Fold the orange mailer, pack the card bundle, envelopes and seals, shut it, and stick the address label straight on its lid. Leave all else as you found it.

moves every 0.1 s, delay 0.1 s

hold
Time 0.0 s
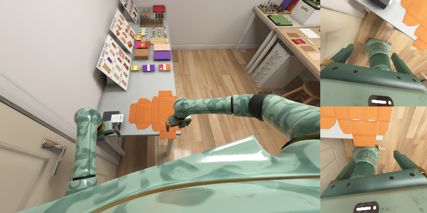C557 R524675328500600500595500531110e582584306 L432659304500600500595500530110e445609232 E483557

Le495500499
Le486501498
Le482501498
hold
hold
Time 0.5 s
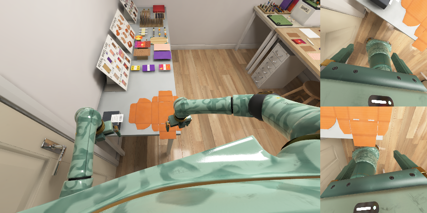C557 R524675328500600500595500531110e582584306 L432659304500600500595500530110e440610232 E483557

hold
hold
B500497502
B499493504
B499488506
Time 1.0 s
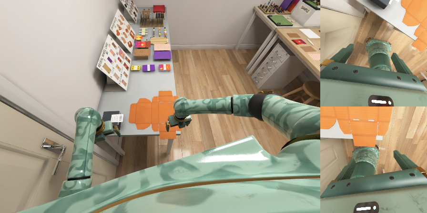C557 R524675328500600500595500531110e582584306 L433659304500600500595500530110e440610232 E483557

B499484509
B499480512
B498475514
B498471516
B498468518
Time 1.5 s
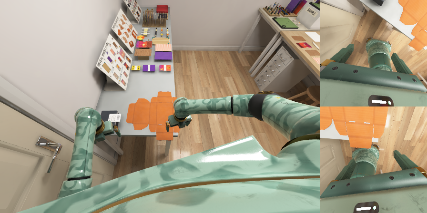C557 R524675328500600500595500531110e581584305 L433659304500600500595500530110e439610232 E483557

B498464520
B498460522
B498457524
B498454525
B497452527
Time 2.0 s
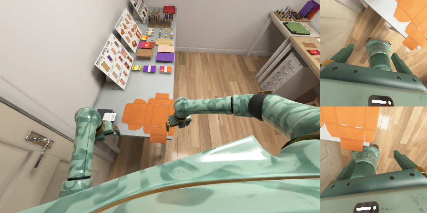C557 R524675328500600500595500531110e581584305 L432659304500600500595500530110e438610232 E483557

B497450528
B497449529
B498447530
B498446530
B497446530
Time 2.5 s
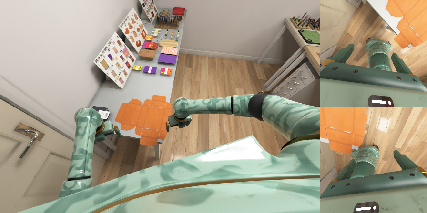C557 R524675328500600500595500531110e580584305 L432659304500600500595500530110e437610232 E483557

B497446530
R500499499 B497446530
B497446530
B497447529
B498449528
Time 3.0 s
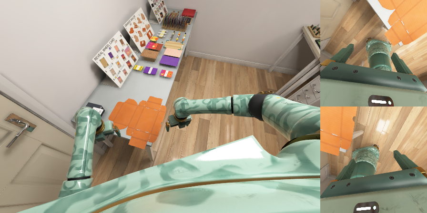C557 R524675328500600500595500531110e580584304 L432659304500600500595500530110e437610232 E483557

B498451527
B498454526
B497456525
B497458523
B498462521
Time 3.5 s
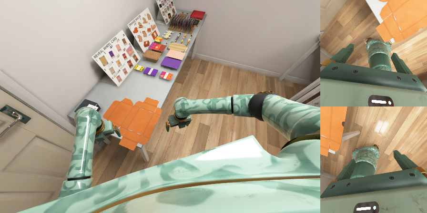C557 R524675328500600500595500531110e581584305 L432659304500600500595500530110e437610232 E483557

B498465519
B498469518
B498473516
B499477513
B499481510
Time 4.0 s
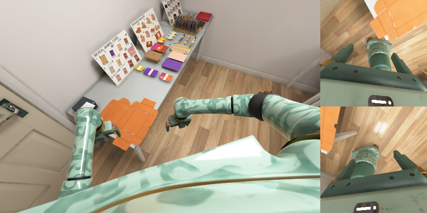C557 R524675328500600500595500531110e581584305 L432659304500600500595500530110e438610231 E483557

B499486508
B499491505
B500495503
B501497502
B503495505
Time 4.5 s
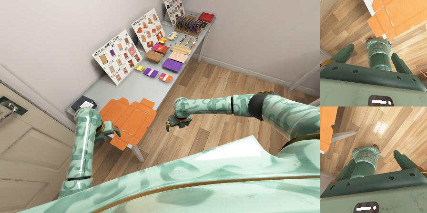C557 R524675328500600500595500531110e582584306 L432659304500600500595500530110e439610232 E483557

B506489509
B510483515
L502499501 B513478520
B516474525
B520469529
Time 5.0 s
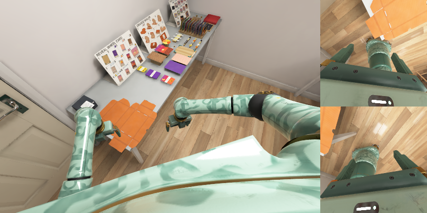C557 R524675328500600500595500531110e581584304 L432659304500600500595500530110e438610231 E483557

B523464533
B525459537
B527456541
B530452545
B532450547
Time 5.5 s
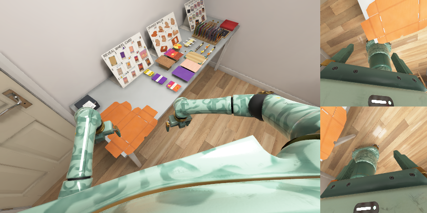C557 R524675328500600500595500531110e581584303 L432659304500600500595500530110e438610231 E483557

B534448549
B535446550
B535444551
B536444552
B536444553
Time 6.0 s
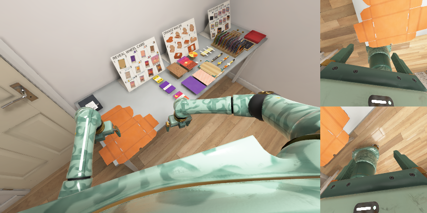C557 R524675328500600500595500531110e581584302 L432659304500600500595500530110e437610230 E483557

B536444552
B536444552
B534447550
B533448548
B531451545
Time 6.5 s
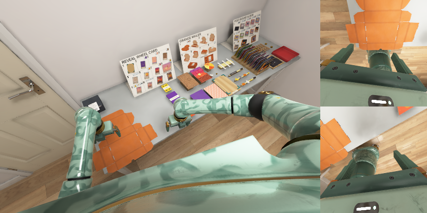C557 R523675328500600500595500531110e581584302 L432659304500600500595500530110e437610230 E483557

B529454543
B527457540
B524461536
B522465532
B518470528
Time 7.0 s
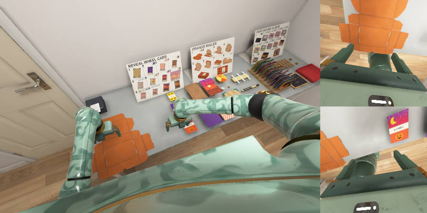C557 R524675328500600500595500531110e581584303 L432659304500600500595500530110e438610230 E483557

B515475523
B512480518
B509485513
B505491509
hold
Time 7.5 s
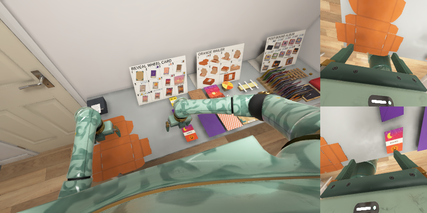C557 R524675328500600500595500531110e582584305 L432659304500600500595500530110e439610231 E483557

hold
hold
hold
hold
E503499
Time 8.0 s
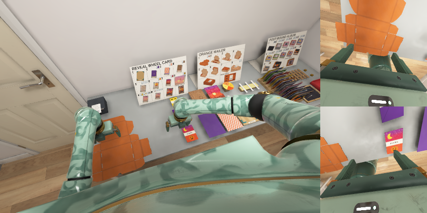C557 R524675328500600500595500531110e582584306 L432659304500600500595500530110e440610232 E483557

E520493
E544484
E564478
E565477
E546484
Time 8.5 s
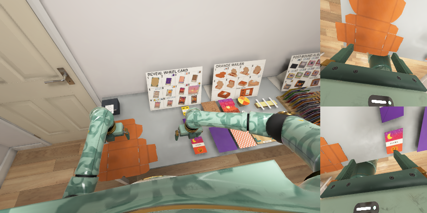C553 R540677321500600500599500514110e594585289 L446660314500600500599500513110e441611241 E493553

hold
hold
hold
hold
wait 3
L499497504501501500500
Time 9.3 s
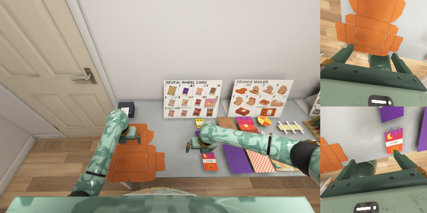C551 R551677315500600500600500501110e601586277 L457661319500600500600500501110e443612247 E500551

L497493512502502499500e488498511
L493486523504504499500e476494521
L487479532504506499500e465489529
L481473536504508499500e456483536
L473468537503507499500e448475539
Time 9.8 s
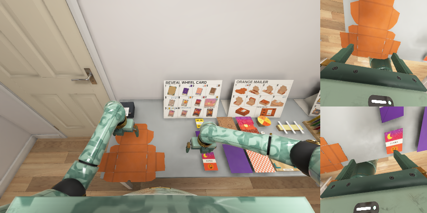C551 R551678315500600500600500501110e600586277 L453655329501600505600499494110e434609255 E500551

L463463535502505499500e443466539
L454460529500503500500e441458535
L447457523498500500500e442451530
L444456516496496500500e446448522
L445458509495493499500e453449513
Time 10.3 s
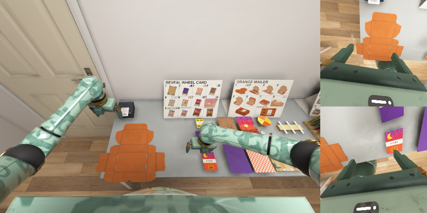C551 R551677315500600500600500501110e601586277 L431635344501600506599500489110e405591273 E500551

L450462503496492498500e460455505
L458467500497492498500e469463500
L470477497497493498500e479474499
L483486498e488485499
L494494499499498500500
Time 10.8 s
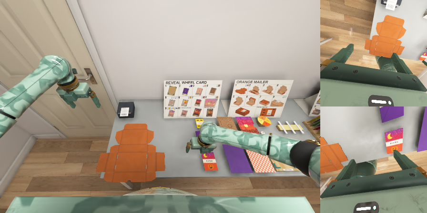C551 R551678315500600500600500501110e601586277 L410619345504600500600496502110e387570276 E500551

hold
hold
hold
R499499500
R494498505501499501500
R483494517503496502500
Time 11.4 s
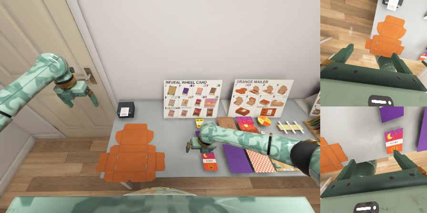C551 R551677315500600500600500501110e601586277 L409618345503600500600497503110e385568276 E500551

R466487532506492503500
R448477546509488505500
R433467555512484506500e457500525
R421457558514481506500e448497527
R411448556515480506500e441492528
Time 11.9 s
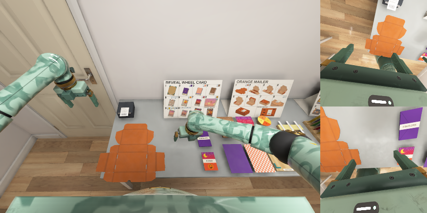C551 R530668333492599512598506519110e587586285 L409618345503600500600497503110e385568276 E500551

R406439551515479506500e437487526
R405433542515478506500e436482522
R409433529514479505500e439478516
R418437517513481504500e444477510
R429443508511483503500e452478505
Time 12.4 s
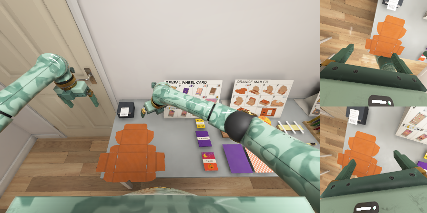C551 R483638356474592529583506555110e555578297 L409618345503600500600497503110e386568275 E500551

R445454502509486502500e462482502
R461467499507490502500
R479482499504495501500
R492493499
hold
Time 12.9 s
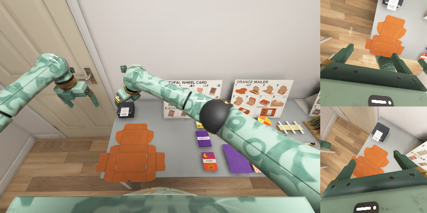C551 R457617357464587534569500572110e537570298 L409618345503600500600497503110e386569276 E500551

R500500499
hold
hold
R501502500 L500502500
R501506500e499511498 L500506500e498503500
